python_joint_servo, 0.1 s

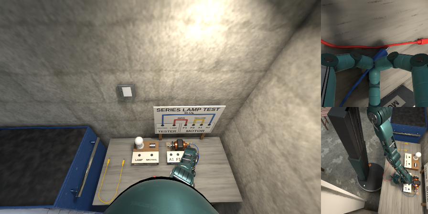R joints 29 22 36 -18 -89 -81, 312 -104 10, -17 51 -84, 69 67 27, 5, tips 0 -11 136, 9 5 134, -10 6 137. Torso joints 841. Base. Camera 109 0 954, 67 1 -74, 1 -100 0
arm.servo_j([0.500, 0.384, 0.626, -0.315, -1.546, -1.422])
arm.gripper.move(0.005)
arm.move_thumb(0.000, -0.011, 0.136)
arm.move_index(0.009, 0.005, 0.134)
arm.move_middle(-0.010, 0.006, 0.137)
torso.move(0.841)
base.move(0.000, 0.000, 0.000)

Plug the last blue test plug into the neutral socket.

arm.servo_j([0.500, 0.316, 0.826, -0.316, -1.671, -1.462])
arm.gripper.move(0.000)
arm.move_thumb(0.000, -0.007, 0.133)
arm.move_index(0.007, 0.004, 0.134)
arm.move_middle(-0.005, 0.003, 0.132)
